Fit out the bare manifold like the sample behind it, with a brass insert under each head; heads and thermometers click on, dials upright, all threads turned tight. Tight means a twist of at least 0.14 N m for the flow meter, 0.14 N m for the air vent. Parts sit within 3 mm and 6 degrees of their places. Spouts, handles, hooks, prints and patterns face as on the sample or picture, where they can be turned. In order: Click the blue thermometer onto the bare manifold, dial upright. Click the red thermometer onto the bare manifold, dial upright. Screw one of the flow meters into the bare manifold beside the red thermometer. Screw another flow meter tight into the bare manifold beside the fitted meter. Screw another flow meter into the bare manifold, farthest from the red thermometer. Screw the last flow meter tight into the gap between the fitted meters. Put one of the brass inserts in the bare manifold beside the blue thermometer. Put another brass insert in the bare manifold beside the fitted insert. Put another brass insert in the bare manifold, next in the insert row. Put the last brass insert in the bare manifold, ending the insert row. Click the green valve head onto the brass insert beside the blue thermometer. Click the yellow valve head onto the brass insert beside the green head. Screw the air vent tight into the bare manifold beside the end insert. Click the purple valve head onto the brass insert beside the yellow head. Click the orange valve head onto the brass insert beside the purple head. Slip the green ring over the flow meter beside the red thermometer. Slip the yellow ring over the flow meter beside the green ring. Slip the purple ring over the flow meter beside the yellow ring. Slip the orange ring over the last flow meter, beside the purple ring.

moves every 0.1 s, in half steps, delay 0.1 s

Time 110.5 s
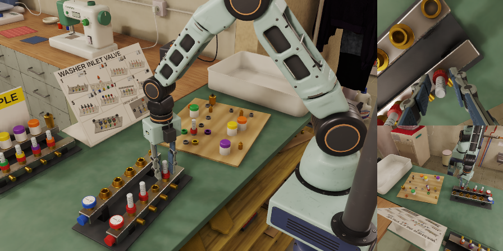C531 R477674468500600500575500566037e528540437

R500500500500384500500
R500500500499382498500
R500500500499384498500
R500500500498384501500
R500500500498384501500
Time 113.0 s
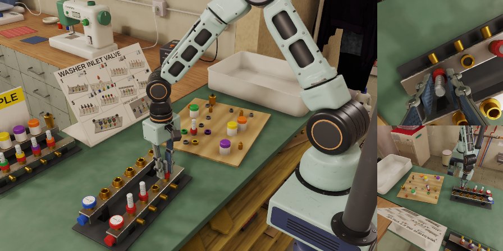C531 R477674468500600500432500426024e538542465

R502500499500592500500
R502500499500612500500
R500500497502618499500
R499500498502616499500
R499500498503616500500
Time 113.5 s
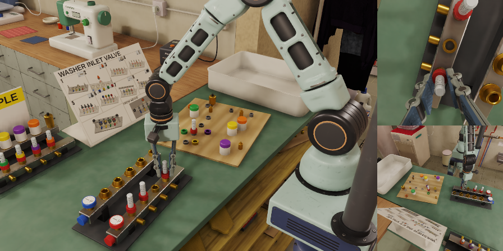C531 R477674468500600500400500507024e536540458

R499500498502618499500
R499500498502618499500
R499500498502618499500
R497500500502618499500
R497500500503618500500
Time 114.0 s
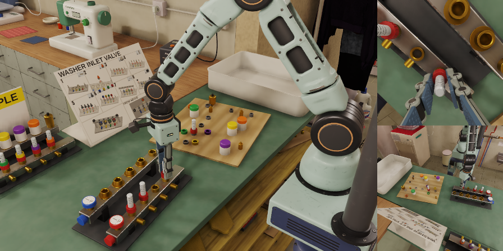C531 R477674468500600500462500593024e533539449

R497500500503614500500
R497500500503618500500
R497500500503618500500
R498500501503616500500
R498500501503616500500e482508458
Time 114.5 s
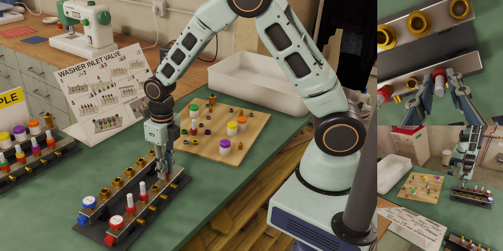C531 R477674467500600499565501576024e529539441

R497500503503618497500
R498500501503616497500
R498500501503616497500
R500500503503614497500
R500500503503618497500
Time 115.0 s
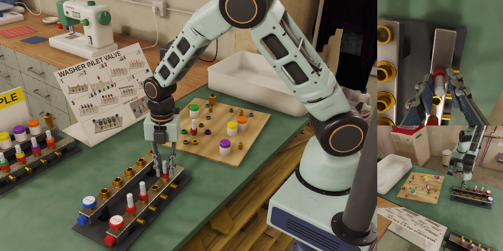C531 R477674467499600500594500466024e524542429

R500500503502618499500
R500500503502616499500
R500500503502616499500
R501500502502618499500
R501500502502614499500
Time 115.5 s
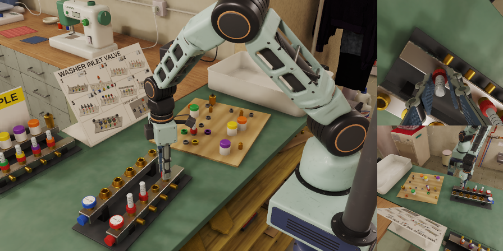C531 R476674467499600500523500403024e521545421

R501500502502594499500
R501500502500568497500e485522471
R501500502500538497500
hold
hold
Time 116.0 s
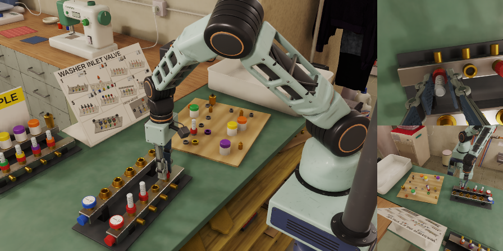C531 R476674467500600500461500408024e518549413

hold
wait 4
R501500502502512499500
R501500502502522499500
R501500502502526499500
R501500502502526499500
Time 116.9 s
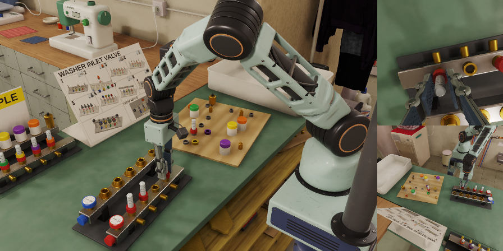C531 R477674467500600500452500412025e517550412

R501500502500520500500
hold
hold
R500500503501504502518
hold
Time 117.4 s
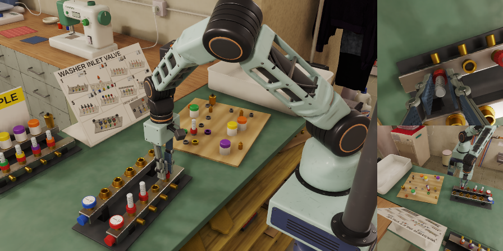C531 R477674467500600500445500417025e517551411

hold
hold
hold
hold
R500494500
R500480500
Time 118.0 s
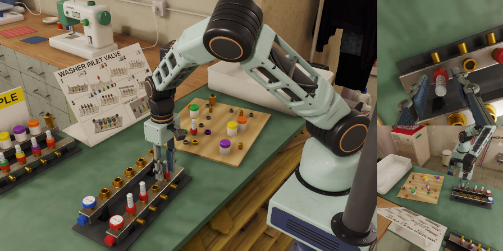C531 R477674468500600500443500418043e517551411

R500464500
R499450498
R500442500
R500438500
R503446513499486498500
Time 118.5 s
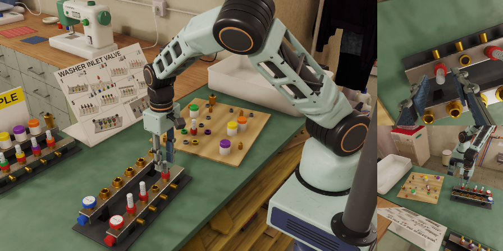C531 R477664468499600501443500418042e522546410

R510460536499464498500
R517476559499440498500
R523490575500418500500
R524498583500406500500
R525502584500402500500
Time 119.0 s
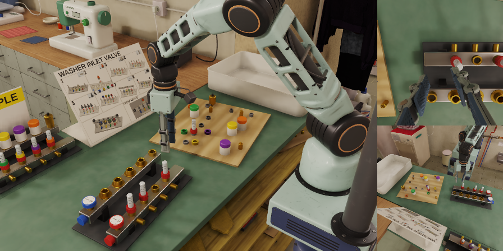C531 R480654479500600500482500402042e527540419

R524506585500402500500
R525508587498402501500
R526508586498402501500e501508568
R525508584500402500500
R524508583500400500500
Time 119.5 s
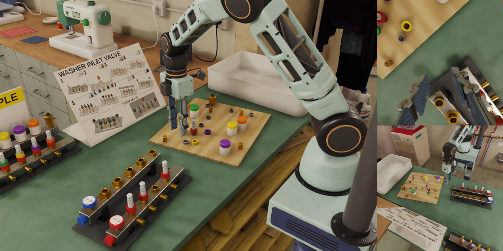C531 R487656503500600500568500427042e527541440

R525508587501400502500
R526508586500402503500
R524508583500402500500
R525512584500400500500
R524516583500402500500
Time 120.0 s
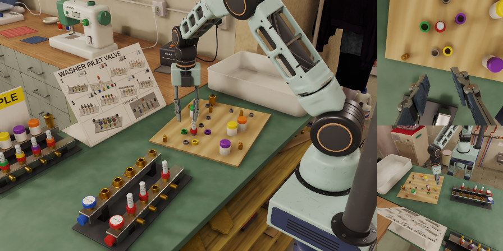C531 R494658526500600500599500511042e530545459

R523518575500404503500
R518524564500402503500
R514526546501410502500
R507526526501426502500
R502518511501450502500
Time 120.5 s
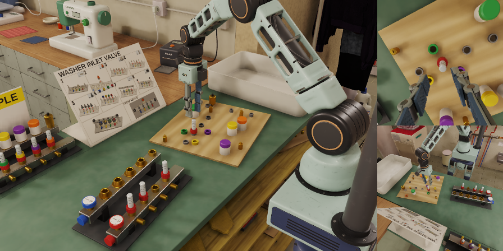C531 R499664545500600500554500584042e536552477

R503508503500478500500
hold
hold
hold
hold
hold
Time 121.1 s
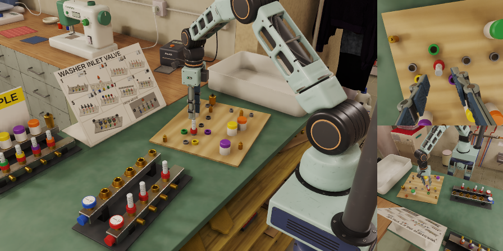C531 R500666546500600500533500594042e537553479

R499500498
hold
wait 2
R497514500
R496528498
R497544500
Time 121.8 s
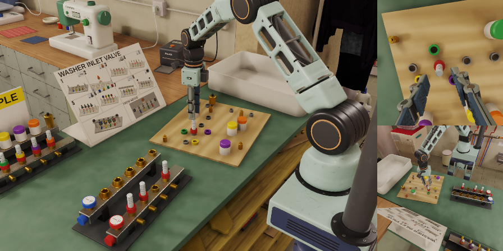C531 R500667546500600500533500594042e537554479

R498554501
R500556500
R500548500e484520506
R500536500e487516503
R500526500
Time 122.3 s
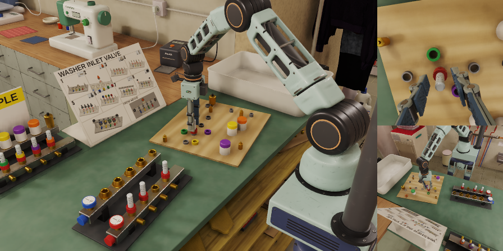C531 R499680546500600500534500594042e533560483

R500514500
hold
hold
hold
R500500500500500500460
R500500500500500500460
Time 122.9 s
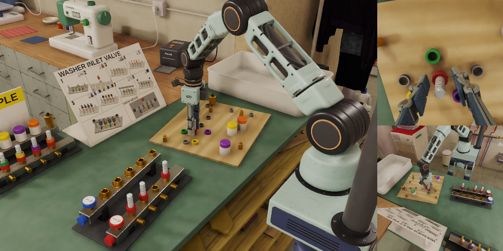C531 R499684546500600500533500594042e532562484

R500500500500500500460
hold
hold
hold
R500496500
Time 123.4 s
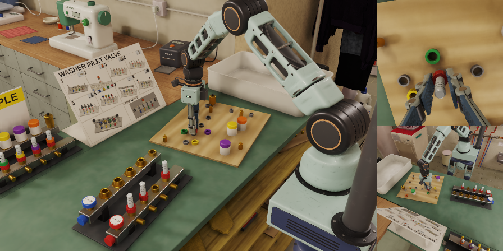C531 R499684546500600500533500594024e532562484

R500482500
R499466496502496499500
R493452482500478500500
R488446465500456500500
R483450441500434500500
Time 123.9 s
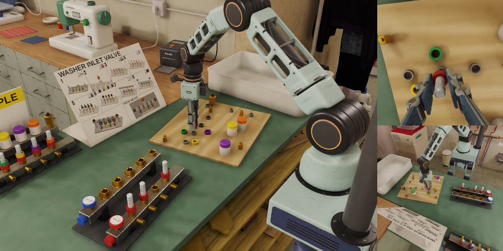C531 R498677544500600500527500596024e534558481

R476456420500418500500
R473464410499412498500
R469468406499410498500
R470472404497412500500
R471472406497412500500
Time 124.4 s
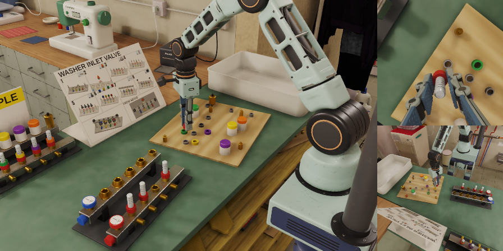C531 R492666523500600501454499589024e540544470

R471472406497412500500
R469474406499412498500
R470474404499410498500
R471472406497412500500
R471472406497412500500
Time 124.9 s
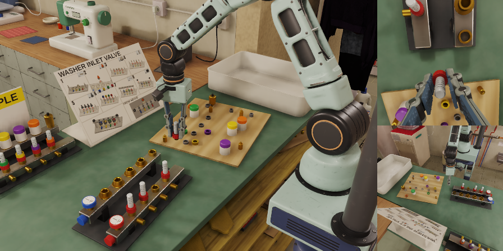C531 R484658497501600501403500524024e545537461

R470474404497412500500
R469476406498412501500
R470478404498412501500
R470490404499412498500e490498479
R471510409499412498500
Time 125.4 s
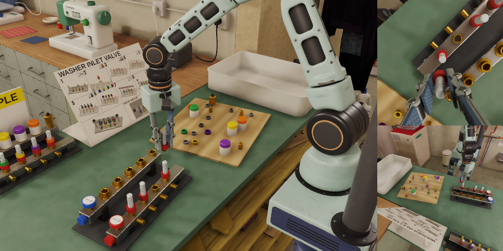C531 R476651471500600501417500444024e547533454

R477538433497412500500
R489558462498414501500
R495556485498426501500
R499540496498444501500e487524540
R500520500498468501500e496516532
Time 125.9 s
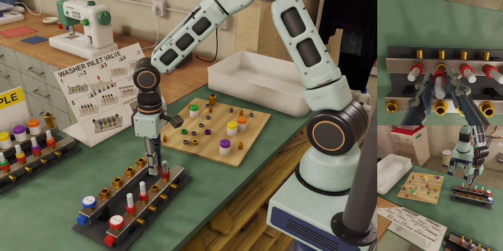C531 R471661455500600501482501402024e540537457

hold
hold
hold
R497518500e489512512
R493534501e479522518
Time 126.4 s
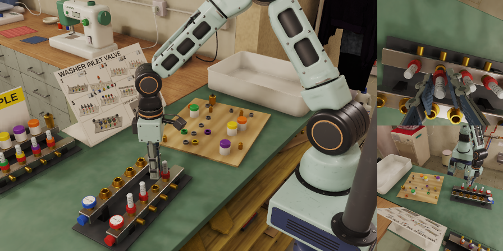C531 R471664455500600500496500400024e540539461

R493540501
R494534500
R499526498
R500520500500504500500
R501512502500524500500
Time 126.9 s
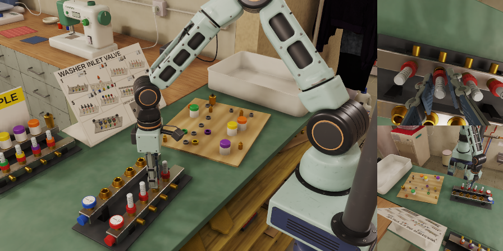C531 R469673455500600500496500400024e535544464

R500504500500548500500
R500504500500576500500
R500504500500598500500
R499504498502608499500
R500504500502608499500
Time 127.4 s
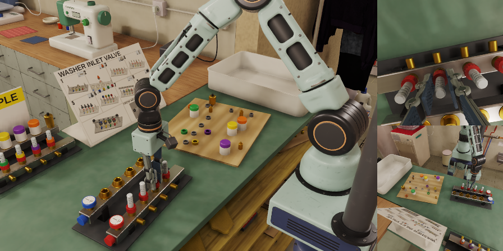C531 R470674455500600500445500416024e533543460

R500504500502608499500
R500504500502608499500
R500504500502610499500
R500504500502610499500
R500504500502608499500
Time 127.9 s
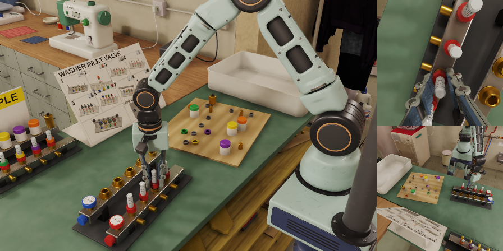C531 R470674455500600500400500502024e531541451

R500504500502608499500
R500504500502610499500e486500456
R500504500502610499500
R500504500502608499500
R500504500502610499500
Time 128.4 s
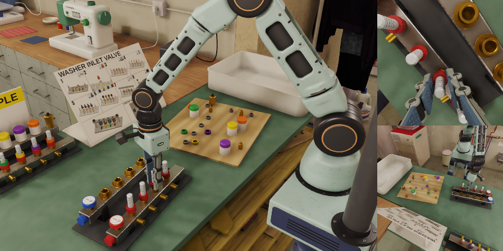C531 R470674455499600500449500586024e528540441

R499504498502610499500
R499504498502608499500
R500504500502608499500
R500504500502608499500
R500504500502608499500
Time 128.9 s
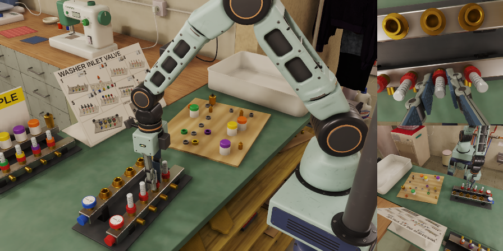C531 R470674455499600500546500589024e526541432

R499504498502610499500
R499502498502608499500
R499502498502610499500
R499502498502608499500e485516458
R499502498502610499500
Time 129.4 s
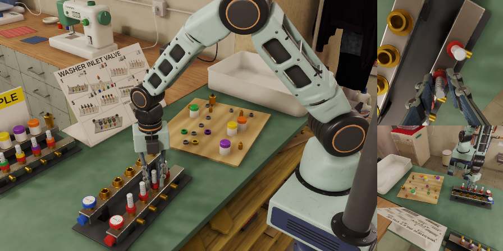C531 R470674455499600500600501508024e524542424

R500502500502608499500
R498502501502608499500
R498502501502610499500
R498502501500608500500
R498502501500608500500
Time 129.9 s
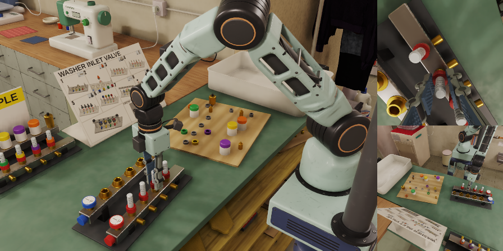C531 R470674455500600500550500413024e520547412

R498502501502608499500e485528455
R498502501502608499500
R498502501502600499500
R498502501500562500500
R498502501500522500500
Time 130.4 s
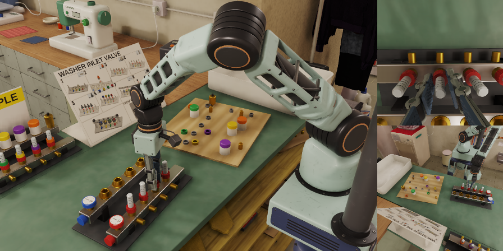C531 R470674455500600500464500407024e518552403

hold
hold
R498502501500500500512
hold
hold
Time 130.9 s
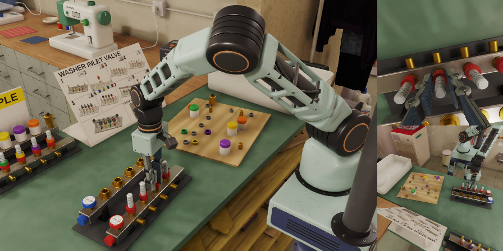C531 R469674455500600500455500411033e517553402

hold
R502500499500490500500
R502498499500450500500
R500494500500408500500
R500494500500388500500
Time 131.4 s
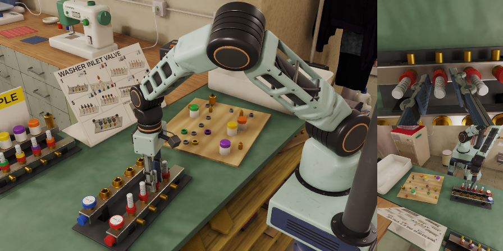C531 R470674455500600500479500402036e518552404

R500498500500384500500
R500500500499384498500e509482535
R500500500499384498500
R500500500498386501500
R500500500498386501500
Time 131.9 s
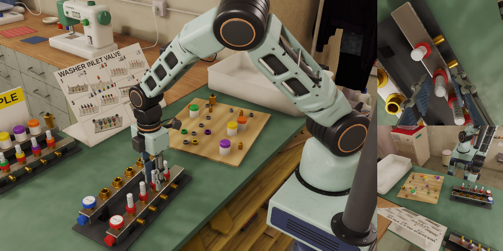C531 R469674455500600501577500436036e521546414

R500500500499384498500
R500500500499384498500
R500500500497384500500
R500500500498384501500
R500500500500384500500
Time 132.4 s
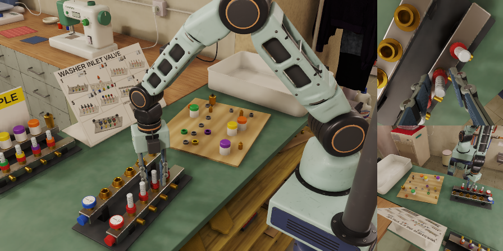C531 R470674455500600500592500539036e524542425

R502498499500384500500e509494529
R500500500499384498500
R500500500499386498500
R500500500497386500500
R500500500497384500500
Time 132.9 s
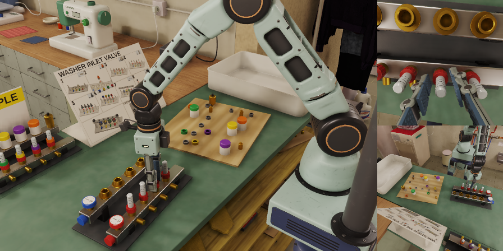C531 R469674455500600501508499600036e527540434

R500500500498382501500
R500500500500384500500
R500500500500384500500
R500500500499384498500
R500500500499384498500e508502530
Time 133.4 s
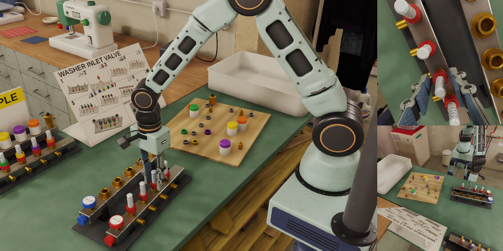C531 R470674455500600501414500552036e529540444

R500500500498384501500
R500500500498384501500
R501500502499386498500
R500500500499386498500
R499500498498392501500
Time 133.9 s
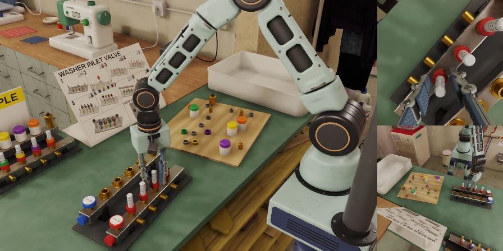C531 R470674455501600501415501447036e532542454

R500500500498434501500
hold
R500500500500498500500
R500500500
R500500500500500500464
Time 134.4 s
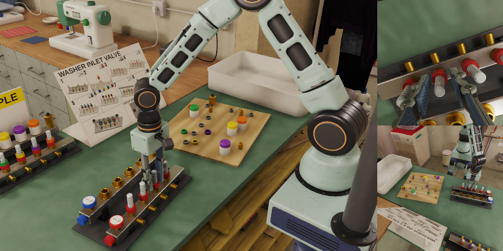C531 R469673455500600500443500418036e533543459

hold
hold
hold
hold
hold
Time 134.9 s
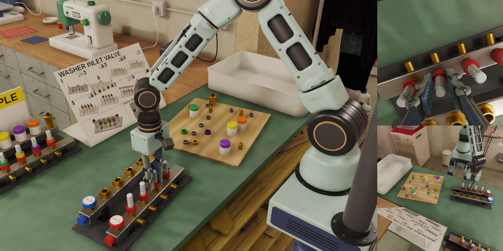C531 R470674455500600500443500418025e533543459

R499500498500508500500
R500500497500548500500
R502500499500592500500e491490463
R500500497502612499500
R500500497502618499500
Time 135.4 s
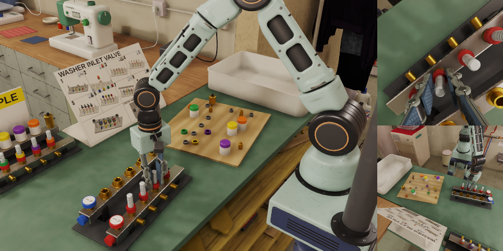C531 R470674455500600500407500462024e531541453

R499500498502616499500
R499500498502614499500
R499500498502614499500
R499502498502618499500
R499502498502616499500
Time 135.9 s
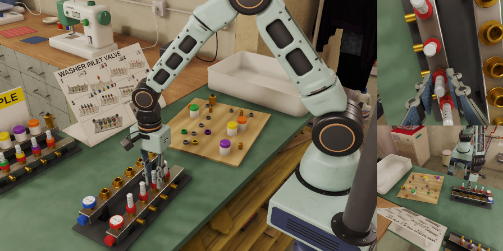C531 R470674455500600500417500556024e530540446

R499502498502616499500
R499502498502616499500
R499502498503618500500
R499502498503616500500
R499502498503616500500e489504457
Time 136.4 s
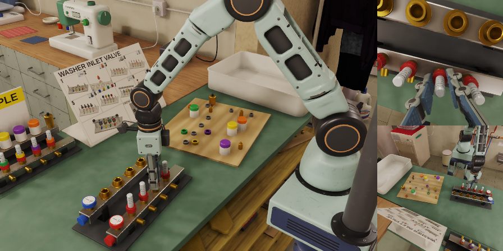C531 R470674455500600500523500597024e527540435

R499502498503616500500
R500502500503616500500
R500502500503616500500
R500502500502616499500
R500502500502616499500
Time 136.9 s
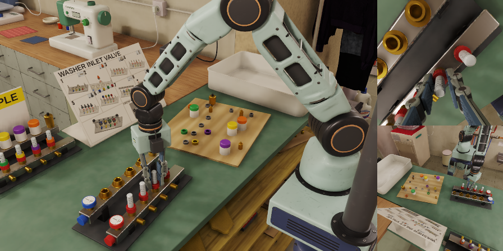C531 R470674455499600500594501534024e525541427

R500502500502616499500
R500502500502614499500e485518452
R500502500502616499500
R500502500502618499500
R500502500500616497500
